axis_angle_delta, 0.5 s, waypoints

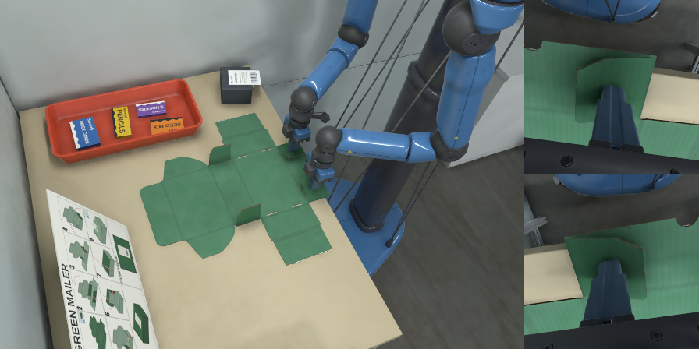R 292 -44 809, 0 -1 -100, -11 99 -1, 0. L 280 119 810, 1 -1 -100, -4 100 -1, 0. Base. Camera 795 851 1996, -25 -55 -80, -95 31 8

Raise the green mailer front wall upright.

right position: 1.1 -1.2 7.2; rotation: -0.15 -0.21 0.97 20.0; gripper: 1.6
left position: 1.2 1.2 7.3; rotation: -0.20 -0.23 -0.95 19.6
base: 0.0 0.0 0.0
